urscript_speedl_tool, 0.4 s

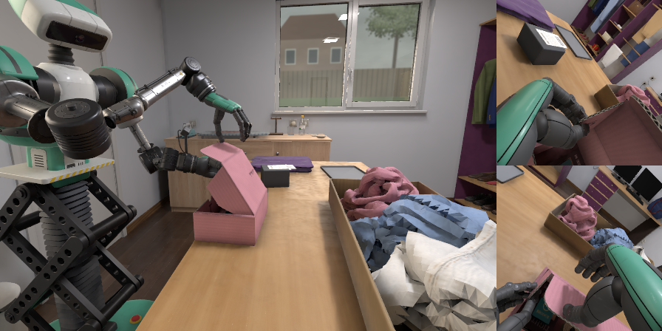R -48 87 800, 8 100 5, 99 -7 -10, 50, tips 15 15 125, 21 79 125, 4 80 125, -12 80 121, -28 82 109. L -37 203 845, 85 25 -46, -45 -9 -89, 0, tips 15 -38 124, 20 -51 125, 4 -53 126, -12 -46 121, -28 -50 110. Base. Camera 1131, 0 21 98, 100 1 0

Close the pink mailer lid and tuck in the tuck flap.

speedl(in_tool([-0.005, -0.012, 0.081, -0.17, 0.01, -0.03]), a=5) # right
rq_move(122) # right
set_thumb([0.000, 0.000, 0.000]) # right
set_index([0.000, 0.000, 0.000]) # right
set_middle([0.000, 0.000, 0.000]) # right
set_ring([0.000, 0.000, 0.000]) # right
set_little([0.000, 0.000, 0.000]) # right
speedl(in_tool([0.000, 0.000, 0.000, 0.00, 0.00, 0.00]), a=5) # left
rq_move(255) # left
set_thumb([0.000, 0.000, 0.000]) # left
set_index([0.000, 0.000, 0.000]) # left
set_middle([0.000, 0.000, 0.000]) # left
set_ring([0.000, 0.000, 0.000]) # left
set_little([0.000, 0.000, 0.000]) # left
set_base([0.000, 0.000, 0.000])
